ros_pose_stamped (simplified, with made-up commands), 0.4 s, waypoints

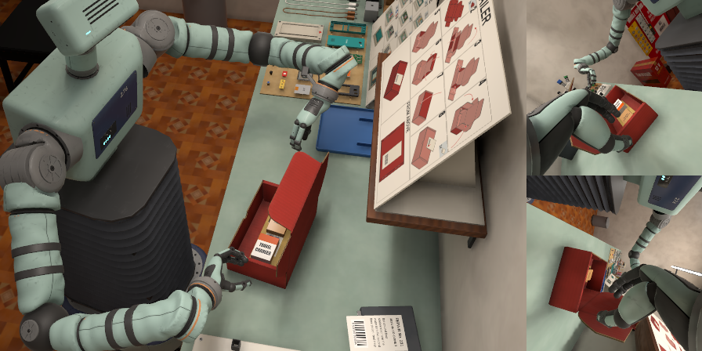R 520 -217 948, 59 55 -59, -60 79 14, 33, tips 12 17 105, 17 63 106, 3 63 106. L 514 163 962, -7 -18 -98, 17 97 -19, 33, tips 13 -16 105, 18 -62 106, 3 -62 105. Base. Camera 771 -734 1935, -24 60 -76, 93 36 -1
right_pose: {position: {x: 0.5205, y: -0.2168, z: 0.9481}, orientation: {x: -0.255, y: 0.855, z: 0.202, w: 0.404}}
right_gripper: {position: 0.0333}
right_thumb: {thumb_x: 0.0121, thumb_y: 0.0168, thumb_z: 0.1047}
right_index: {index_x: 0.0173, index_y: 0.0627, index_z: 0.1057}
right_middle: {middle_x: 0.0032, middle_y: 0.0628, middle_z: 0.1056}
left_pose: {position: {x: 0.5136, y: 0.1628, z: 0.9623}, orientation: {x: -0.090, y: -0.991, z: 0.096, w: 0.028}}
left_gripper: {position: 0.0330}
left_thumb: {thumb_x: 0.0129, thumb_y: -0.0164, thumb_z: 0.1046}
left_index: {index_x: 0.0180, index_y: -0.0619, index_z: 0.1055}
left_middle: {middle_x: 0.0034, middle_y: -0.0620, middle_z: 0.1052}
base: {forward: 0.0000, left: 0.0000, turn_left: 0.000}

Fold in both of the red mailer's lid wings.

right_pose: {position: {x: 0.5338, y: -0.2164, z: 0.9586}, orientation: {x: -0.301, y: 0.817, z: 0.226, w: 0.436}}
right_gripper: {position: 0.0334}
right_thumb: {thumb_x: 0.0123, thumb_y: 0.0168, thumb_z: 0.1047}
right_index: {index_x: 0.0173, index_y: 0.0628, index_z: 0.1056}
right_middle: {middle_x: 0.0032, middle_y: 0.0628, middle_z: 0.1055}
left_pose: {position: {x: 0.5310, y: 0.1624, z: 0.9691}, orientation: {x: -0.211, y: -0.954, z: 0.165, w: -0.133}}
left_gripper: {position: 0.0329}
left_thumb: {thumb_x: 0.0127, thumb_y: -0.0168, thumb_z: 0.1048}
left_index: {index_x: 0.0180, index_y: -0.0613, index_z: 0.1057}
left_middle: {middle_x: 0.0034, middle_y: -0.0613, middle_z: 0.1053}
base: {forward: -0.0001, left: -0.0001, turn_left: 0.000}
